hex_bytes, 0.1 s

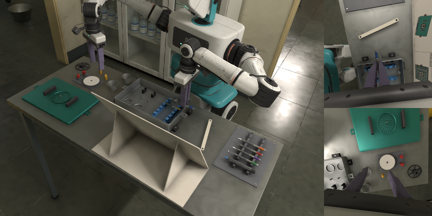R -270 729 1129, 0 100 0, -63 0 77, 70. L 133 759 904, 2 100 0, -55 1 -84, 6. Base. Camera 1714, 3 66 75, 100 -5 0

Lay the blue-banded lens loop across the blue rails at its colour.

8008008008008008007496FE834875800800800FF2800800800
